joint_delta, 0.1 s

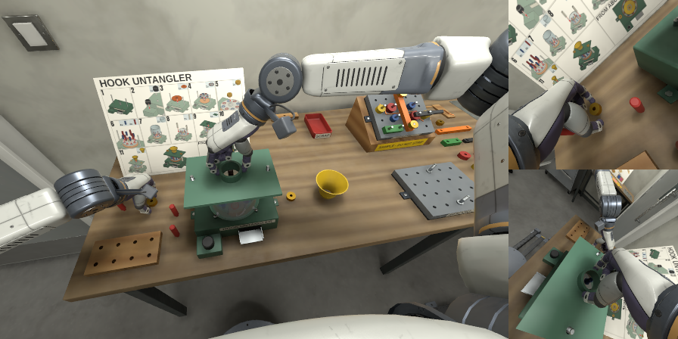R joints 109 38 -103 112 117 -48 -24, 441 -16 174, 0 0 -100, 1 100 0, 29, tips 14 16 124, 14 75 125, 7 43 68, -10 41 61, -21 40 55. L joints 62 63 -77 125 41 -65 60, 497 222 17, 0 0 -100, -99 15 0, 24, tips 15 -20 124, 15 -74 126, 7 -43 74, -10 -40 66, -21 -39 60. Torso joints 665. Base. Head -10 49. Camera 128 -14 524, 65 -12 -75, -18 -98 0

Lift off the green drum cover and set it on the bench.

R511501512498512485504485t503532492i505469491m500500497r500500497l500500498 L500500500501499500500501t500499500i500500500m500500500l500500500 B500500500 E499500
